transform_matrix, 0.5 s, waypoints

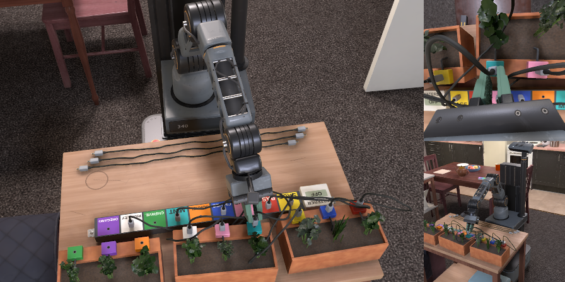R 658 93 892, 53 9 -84, 15 -99 -1, 12. Base. Camera 1196 -68 1886, -61 7 -79, 11 99 0
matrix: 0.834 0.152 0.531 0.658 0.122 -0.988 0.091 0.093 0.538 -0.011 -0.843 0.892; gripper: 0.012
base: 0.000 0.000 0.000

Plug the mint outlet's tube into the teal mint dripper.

matrix: 0.841 0.152 0.519 0.658 0.121 -0.988 0.093 0.093 0.527 -0.016 -0.849 0.880; gripper: 0.000
